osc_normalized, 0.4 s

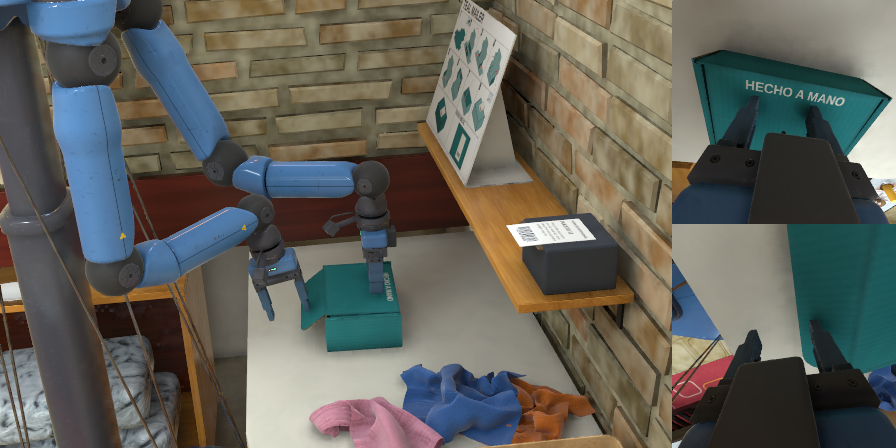R 343 -2 55, 21 1 -98, 98 1 21, 65. L 527 36 89, 0 0 -100, 1 -100 0, 64. Base. Camera 445 -1567 946, 0 91 -41, 100 -3 -6

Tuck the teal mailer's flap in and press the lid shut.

[-0.110, -0.001, 0.103, 0.003, 0.039, 0.003, -0.40, 0.039, 0.002, 0.069, 0.000, -0.023, 0.003, -0.35, 0.000, 0.000, 0.000]
